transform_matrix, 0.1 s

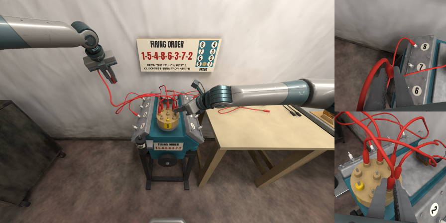R 627 -57 173, 53 53 -66, 70 -71 0, 14. L 763 313 283, 45 3 -89, 38 -91 17, 14. Base. Head 0 40. Camera 141 0 572, 76 0 -65, 0 -100 0
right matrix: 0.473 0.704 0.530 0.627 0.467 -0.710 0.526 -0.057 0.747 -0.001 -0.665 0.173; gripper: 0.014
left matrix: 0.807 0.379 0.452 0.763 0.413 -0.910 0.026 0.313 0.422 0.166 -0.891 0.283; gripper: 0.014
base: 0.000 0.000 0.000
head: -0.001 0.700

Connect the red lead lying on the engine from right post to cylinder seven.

right matrix: 0.493 0.704 0.512 0.626 0.486 -0.710 0.509 -0.058 0.722 -0.002 -0.692 0.152; gripper: 0.000
left matrix: 0.808 0.378 0.452 0.763 0.412 -0.911 0.025 0.313 0.421 0.166 -0.892 0.283; gripper: 0.000
head: 0.000 0.699
